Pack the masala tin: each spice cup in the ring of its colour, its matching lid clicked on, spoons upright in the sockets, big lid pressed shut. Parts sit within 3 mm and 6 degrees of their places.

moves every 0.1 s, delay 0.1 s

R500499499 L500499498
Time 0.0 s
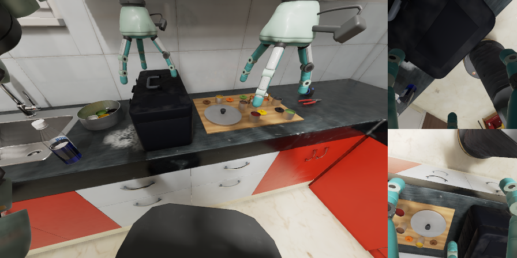C540 R543531326500600500400500510142t500418647i571541647m429541647e595499286 L463531357500600500600500490142t500582647i571459647m429459647e423495303 E505540

R500497499 L500497498
R500491499e499493502 L500491498e503493502
R500482498e499484502 L500482499e503485502
R500472498e498475501 L500472499e504476502
R500465498e496469500 L500465498e506471501
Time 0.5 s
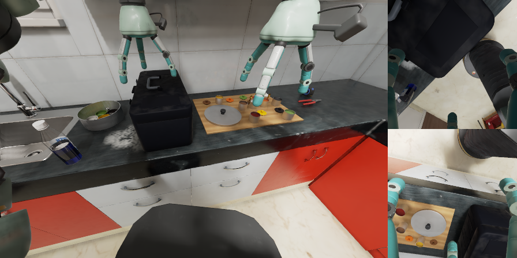C540 R543531326500600500400500510142t500418647i571541647m429541647e594497286 L463530357500600500600500491142t500582647i571459647m429459647e423494303 E505540

R500466499e497469500 L500466498e506471501
R500467499e497470500 L500468498e505471501
R500471499e498472502 L500471499e503473502
R499470499e499472502 L500470499e503472502
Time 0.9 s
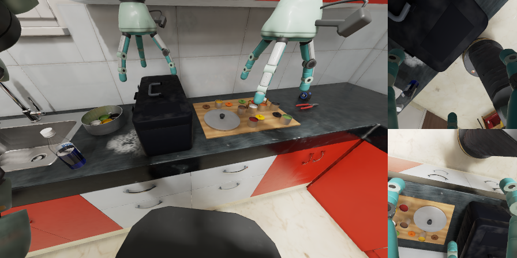C540 R543529326500600500400500510142t500418647i571541647m429541647e594496286 L463529357500600500600500491142t500582647i571459647m429459647e424493303 E505540

R499470499e499472502 L500470499e503472503
R500471498e499472502 L500471498e502473503
R500476498e501476504 L500475498e499476504
R500484498e502484504 Le498483504
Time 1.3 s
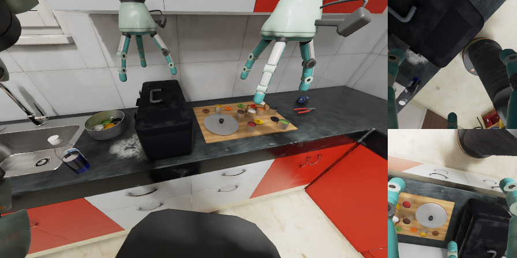C540 R543530326500600500400500510142t500418647i571541647m429541647e594496286 L463529357500600500600500490142t500582647i571459647m429459647e424494303 E505540

hold
hold
hold
hold
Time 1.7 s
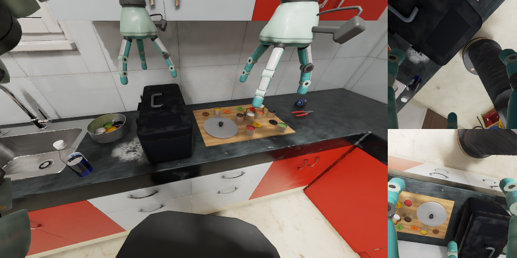C540 R543532326500600500400500509142t500418647i571541647m429541647e595499286 L463531357500600500600500490142t500582647i571459647m429459647e423495303 E505540

hold
hold
B500498503
B500495511
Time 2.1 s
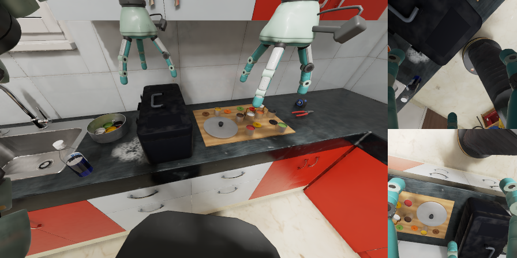C540 R543531326500600500400500510142t500418647i571541647m429541647e595499286 L463531357500600500600500490142t500582647i571459647m429459647e423495303 E505540

B501490520
B502485529
B503480538
B503476546
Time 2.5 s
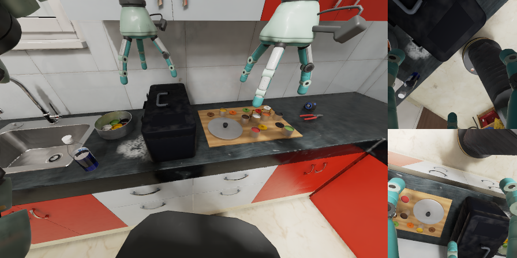C540 R543531326500600500400500510142t500418647i571541647m429541647e595499286 L463531357500600500600500490142t500582647i571459647m429459647e424495303 E505540

B503472554
L501498498 B504469561
B505466567
B505463572
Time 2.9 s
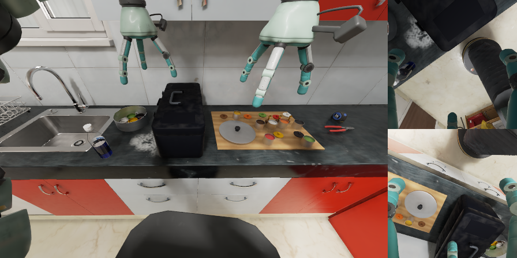C540 R543531326500600500400500510142t500418647i571541647m429541647e595499287 L463531357500600500600500490142t500582647i571459647m429459647e423495304 E505540

B506461576
B507459580
B507458582
B506457584
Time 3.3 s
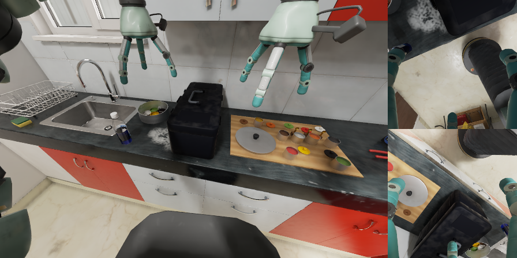C540 R543531327500600500400500510142t500418647i571541647m429541647e595499287 L463531357500600500600500491142t500582647i571459647m429459647e423495304 E505540

B506457584
B507457583
B507458581
B506460578
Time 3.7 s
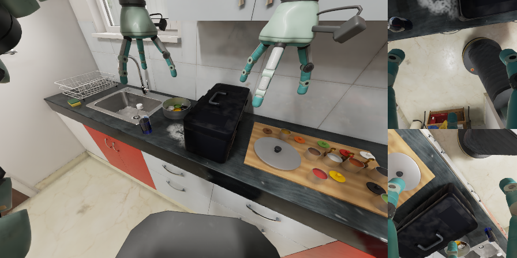C540 R543531326500600500400500510142t500418647i571541647m429541647e595499287 L463531357500600500600500491142t500582647i571459647m429459647e423495304 E505540

B506462574
B505465569
B505468564
B504471557
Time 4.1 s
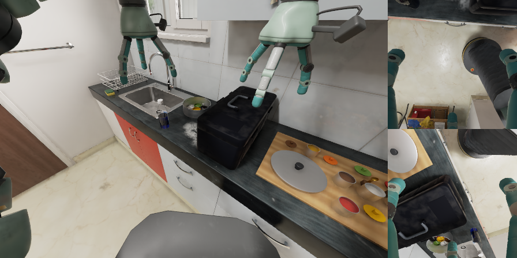C540 R543531326500600500400500510142t500418647i571541647m429541647e594499286 L463531357500600500600500490142t500582647i571459647m429459647e422495303 E505540

B503474550
B502478542
B502483534
B502487525
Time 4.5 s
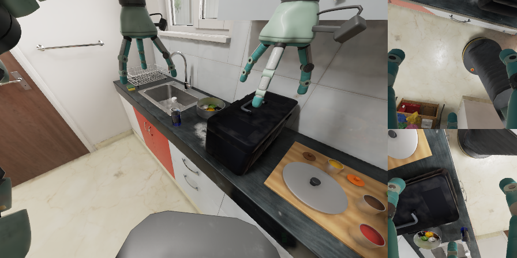C540 R543531326500600500400500510142t500418647i571541647m429541647e594499286 L463531357500600500600500491142t500582647i571459647m429459647e422495303 E505540

B501492515
hold
hold
hold
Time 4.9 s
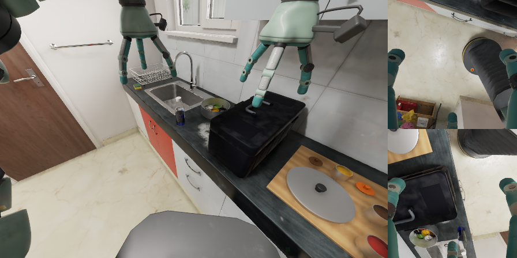C540 R543531326500600500400500510142t500418647i571541647m429541647e594499286 L463531357500600500600500490142t500582647i571459647m429459647e423495303 E505540

hold
hold
hold
E498500
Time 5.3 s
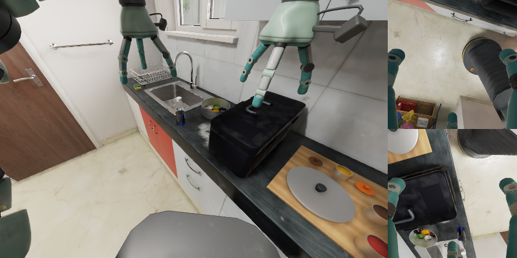C540 R543531326500600500400500510142t500418647i571541647m429541647e595499286 L463531357500600500600500491142t500582647i571459647m429459647e423495303 E505540

E483503
E455507
E420512
E389517
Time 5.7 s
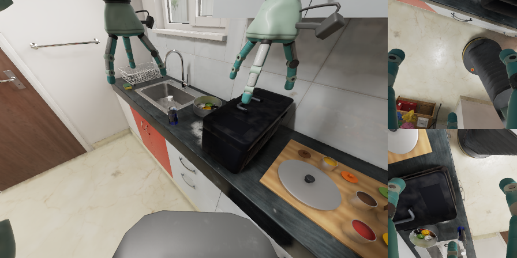C541 R528531332500600500400500495142t500418647i571541647m429541647e585498300 L444530350500600500600500505142t500582647i571459647m429459647e413495291 E497541

E369520
E364521
E374520
E399516
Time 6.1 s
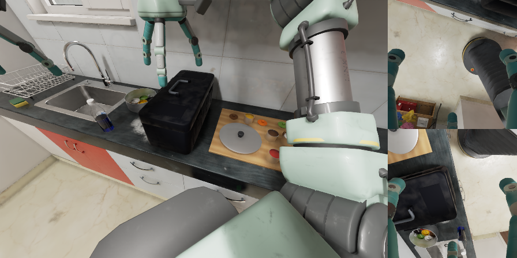C546 R470529333500600500418500443142t500418647i571541647m429541647e535496336 L389529304500600500582500557142t500582647i571459647m429459647e393493237 E465546

E435510
hold
hold
hold
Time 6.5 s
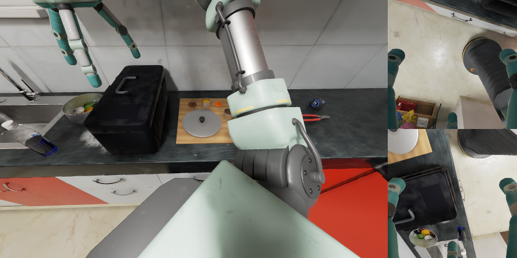C548 R448528324500600500433500426142t500418647i571541647m429541647e510496342 L375528278500600500567500574142t500582647i571459647m429459647e394492214 E452548

hold
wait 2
R510507505t500502500i498499500m502499500
R520515512t500511500i491495500m509495500
R533527521500499500500t500512500i490494500m510494500
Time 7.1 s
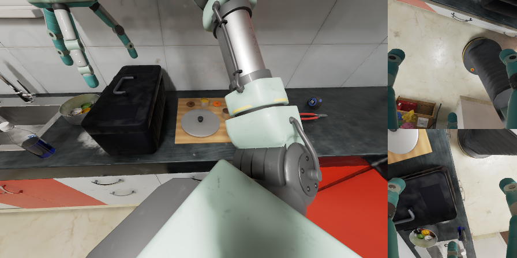C548 R448529325500600500433500426142t500420647i569540647m431540647e512497343 L375528278500600500567500574142t500582647i571459647m429459647e394492214 E452548

R542535528t500510500i491495500m509495500
R547540532t500507499i491495499m509495499
R550542534500499500500t500506500i491495500m509495500
R550542534500498500500t500505500i491495500m509495500
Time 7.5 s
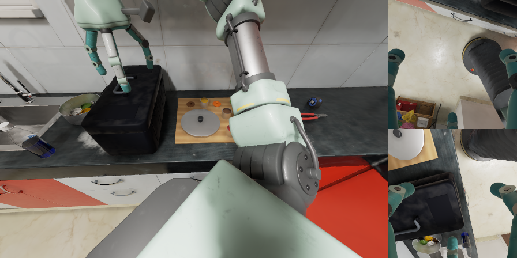C548 R460540333500600500434500425115t500433647i556533647m444533647e526507352 L375528278500600500567500574142t500582647i571459647m429459647e394492214 E452548

R550542533t500506500i490494500m510494500
R550543533t500507500i490494500m510494500
R550543533500499500500t500508500i490494500m510494500
R550543533t500508500i496498500m504498500
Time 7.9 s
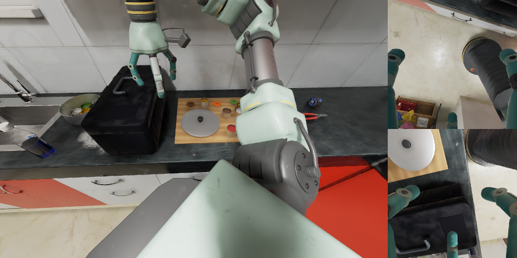C548 R475554344500600500435500424092t500441647i545526647m455526647e544518357 L375528278500600500567500574142t500582647i571459647m429459647e394492214 E452548

R550543533500499500500t500508500i496498500m504498500
R550542533500499499500t500508500i496498500m504498500
R550542533501498499500t500509500
R549542533t500504500i491495499m509495499
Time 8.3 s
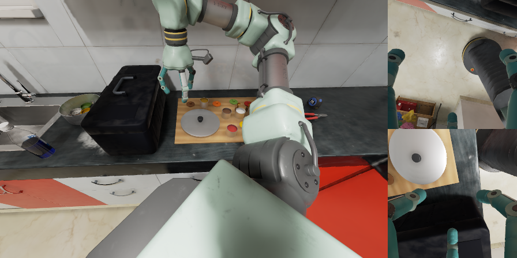C548 R491567355500600499436499423077t500451647i540523647m460523647e560530357 L375528278500600500567500574142t500582647i571459647m429459647e394492214 E452548

R549542533t500502500i499499500m501499500
R550541533500499500500t500501500
R551540534500499500500
R552538535
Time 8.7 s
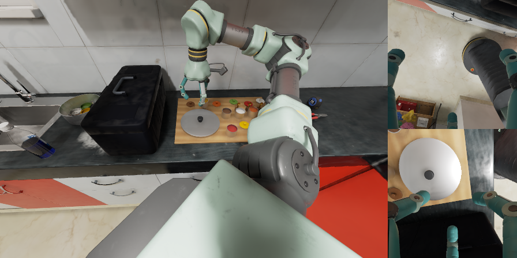C548 R506581366500600500437499422071t500455647i537521647m463521647e575540353 L375528278500600500567500574142t500582647i571459647m429459647e394492214 E452548

R554536536501499500500
R555533536501498499500
R555531537
R556530537
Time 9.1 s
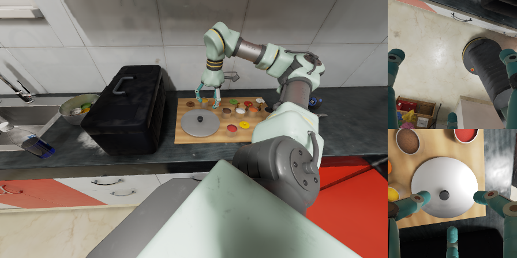C548 R522592378499600499438499421071t500456647i538522647m462522647e585549347 L374528278500600500567500574142t500582647i571459647m429459647e393492214 E452548

R556530537501499500500
R556529537501499500500
R554528536
R546523530501499499500
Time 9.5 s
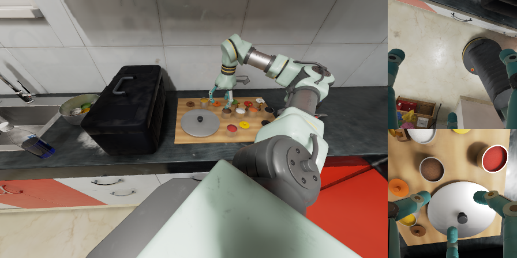C548 R539602390499600499439499421071t500456647i538522647m462522647e592554342 L374528278500600500567500574142t500582647i571459647m429459647e393493214 E452548

R536518523
R523510514
hold
hold
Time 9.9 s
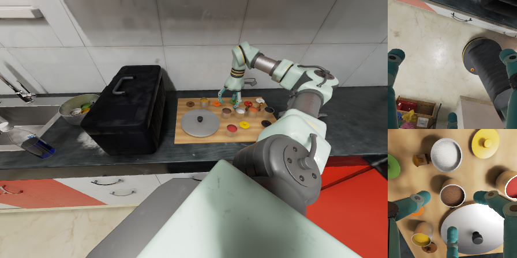C548 R550608397500600500440500420071t500456647i538522647m462522647e593554341 L374528278500600500567500574142t500582647i571459647m429459647e393493214 E452548

hold
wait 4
R499497498
R499496497
hold
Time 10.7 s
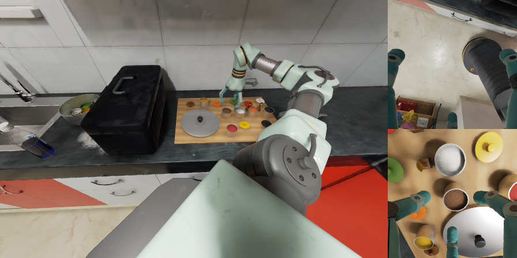C548 R551608398500600500440500420071t500456647i538522647m462522647e593554341 L374528278500600500567500574142t500582647i571459647m429459647e393493214 E452548

R500497498
hold
hold
Rt500516500
hold
